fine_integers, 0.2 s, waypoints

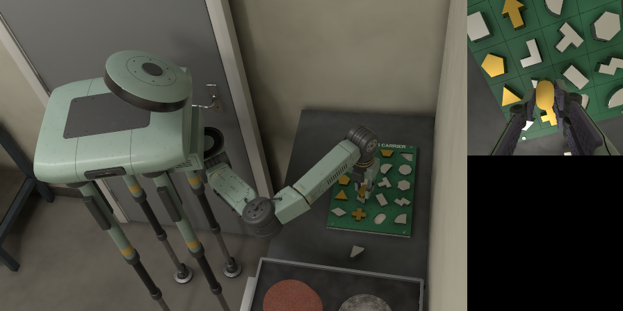R 705 -120 77, 0 1 -100, 83 -56 0, 25. Base. Camera 557 -1157 1578, -14 63 -76, 98 -2 -19
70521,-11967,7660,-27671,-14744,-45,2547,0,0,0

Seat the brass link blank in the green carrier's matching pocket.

72505,-16411,7060,-28483,-13313,-18,1896,-9,-9,0
